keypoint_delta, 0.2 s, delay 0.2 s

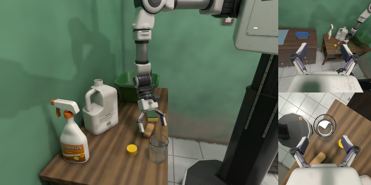R 72 401 535, 25 82 -52, -90 0 -43, 96. L 303 -7 97, -89 27 37, 34 -14 93, 96. Camera 517, 1 40 92, 100 -2 0

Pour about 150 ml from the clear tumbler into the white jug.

R506524486 L500500500500500500500500500
